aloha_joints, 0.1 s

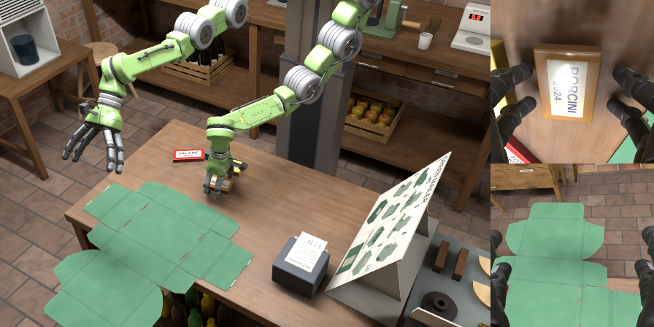R joints 2 38 39 22 31 -61 95, 848 -171 289, 73 17 -66, 14 -98 -10, 126, tips 18 -74 147, 18 74 147, -18 74 147, -18 -74 147. L joints -22 18 20 51 44 -110 -111, 516 -20 20, -7 -13 -99, 97 20 -10, 75, tips 18 45 146, 18 -45 147, -18 -45 146, -18 45 147. Torso joints 814. Base. Camera 1350 647 1071, -61 -41 -67, -55 83 -1
[-0.389, 0.317, 0.352, 0.886, 0.764, -1.913, -1.930, 0.59, 0.018, 0.045, 0.146, 0.018, -0.045, 0.147, -0.018, -0.045, 0.146, -0.018, 0.045, 0.147, 0.028, 0.667, 0.674, 0.387, 0.536, -1.063, 1.665, 1.00, 0.018, -0.074, 0.147, 0.018, 0.074, 0.147, -0.018, 0.074, 0.147, -0.018, -0.074, 0.147, 0.814, 0.000, 0.000, 0.000]

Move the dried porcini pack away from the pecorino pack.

[-0.387, 0.318, 0.349, 0.882, 0.766, -1.911, -1.932, 0.59, 0.018, 0.044, 0.147, 0.018, -0.044, 0.147, -0.018, -0.044, 0.147, -0.018, 0.044, 0.147, 0.028, 0.672, 0.669, 0.384, 0.535, -1.062, 1.664, 1.00, 0.018, -0.074, 0.147, 0.018, 0.074, 0.147, -0.018, 0.074, 0.147, -0.018, -0.074, 0.147, 0.814, 0.000, 0.000, 0.000]
